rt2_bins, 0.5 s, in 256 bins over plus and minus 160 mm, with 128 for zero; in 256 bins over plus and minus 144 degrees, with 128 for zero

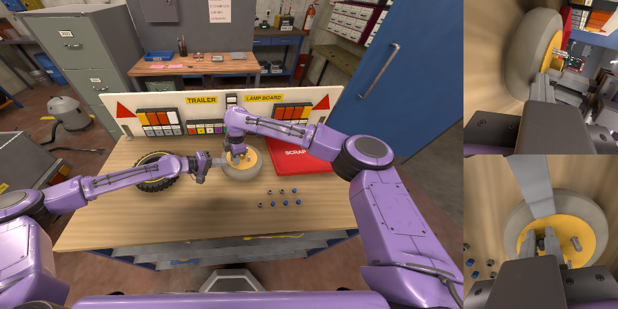R 542 -21 72, 0 0 -100, 95 32 0, 16. L 538 27 67, 37 -85 -36, 14 -34 93, 0. Base. Head -1 48. Camera 127 -1 569, 67 -1 -74, -1 -100 0

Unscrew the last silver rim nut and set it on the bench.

0 125 123 128 128 128 180 255 128 128 128 128 128 128 255 128 128 128 128 128
